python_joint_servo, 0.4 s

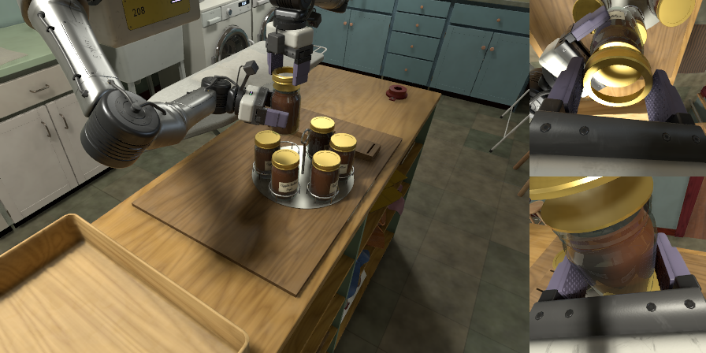R joints 62 23 -110 121 -31 -80 -80, 438 29 232, 89 42 -16, 42 -91 -1, 72. L joints 76 22 -77 111 81 -102 161, 442 31 329, 0 0 -100, 96 -26 0, 69. Torso joints 601. Base. Camera 837 -653 658, -43 65 -62, 83 56 0
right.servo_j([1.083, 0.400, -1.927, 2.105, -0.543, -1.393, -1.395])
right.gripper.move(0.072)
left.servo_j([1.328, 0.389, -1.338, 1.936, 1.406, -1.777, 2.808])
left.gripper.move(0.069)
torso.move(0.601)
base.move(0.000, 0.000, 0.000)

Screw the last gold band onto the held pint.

right.servo_j([1.084, 0.400, -1.926, 2.106, -0.545, -1.393, -1.395])
right.gripper.move(0.060)
left.servo_j([1.322, 0.390, -1.342, 1.933, 1.397, -1.772, 2.803])
left.gripper.move(0.056)
